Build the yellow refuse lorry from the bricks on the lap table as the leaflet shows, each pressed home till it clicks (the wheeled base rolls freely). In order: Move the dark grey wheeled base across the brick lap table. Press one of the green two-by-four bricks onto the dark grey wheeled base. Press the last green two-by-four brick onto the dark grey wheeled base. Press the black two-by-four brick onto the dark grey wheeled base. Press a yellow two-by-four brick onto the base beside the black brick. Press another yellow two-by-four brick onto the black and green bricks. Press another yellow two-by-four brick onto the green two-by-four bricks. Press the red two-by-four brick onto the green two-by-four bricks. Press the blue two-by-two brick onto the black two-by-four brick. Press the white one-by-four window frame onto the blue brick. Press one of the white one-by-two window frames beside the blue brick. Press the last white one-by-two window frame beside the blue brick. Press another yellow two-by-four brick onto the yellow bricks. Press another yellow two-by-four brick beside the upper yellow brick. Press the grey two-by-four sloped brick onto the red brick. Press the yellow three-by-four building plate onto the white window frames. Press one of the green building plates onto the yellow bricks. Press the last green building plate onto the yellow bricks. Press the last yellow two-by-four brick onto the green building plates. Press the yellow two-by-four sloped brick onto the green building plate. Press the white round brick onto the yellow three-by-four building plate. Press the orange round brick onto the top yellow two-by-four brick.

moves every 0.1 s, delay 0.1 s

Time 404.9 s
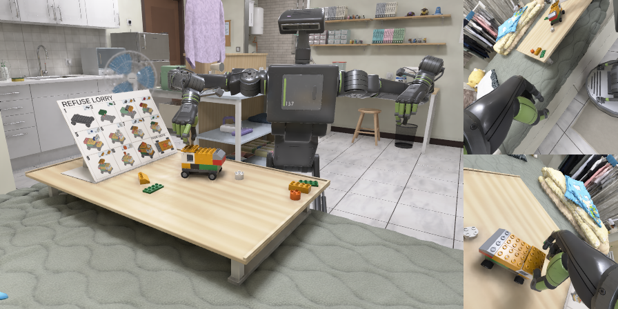C517 R462577531500600500480500402030t516516608i516578608m506544574r490540566l479539559e439529626 L654560551500600500584499554008t515469625i515437625m506456575r490460566l478461559e703544622

Rt500502499i500497500
Rt500503500i500496499m500500499r500500499l500500499
Rt500502499i500498499m499500500r499500500l501500500
Rm500500501r500500501
Rm500500501r500500501
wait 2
R500506500t501504500i501496501
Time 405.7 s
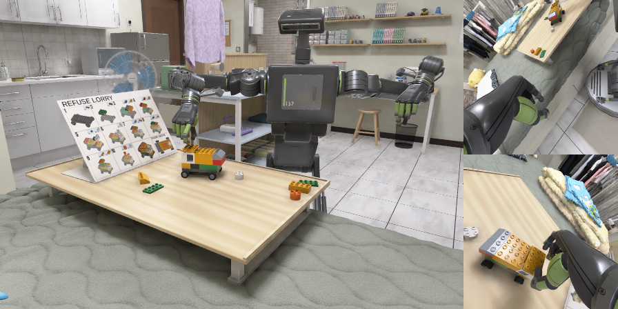C517 R462577531500600500480500402027t516518606i516576607m506544575r490540566l479539560e439529626 L654560551500600500584500554008t515469625i515437625m506456575r490460566l478461559e703544622

R499511501
R499511501t501504500i501496500
R499508500i500498500
R500506500i500496499m500500499r500500499l500500499
R500507500t500506499i501491497m500500497r500500497l500500498
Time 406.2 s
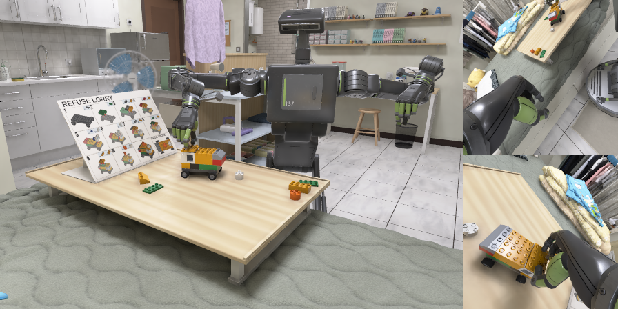C517 R462581532500600500480500402020t517522606i517571608m506544575r490540566l479539560e439529627 L654560551500600500584500554008t515469625i515437625m506456575r490460566l478461559e703544622

R500509501t501508498i502490496l500500497
R499511500t501507500i501495499m500500497r500500497
R499511499t501504501i499501501m500500497r500500497l501501497
R499511500t501500502i499505503m500500497r500500497
R499513501t501498503i499506503m500500497r500500497l500501498
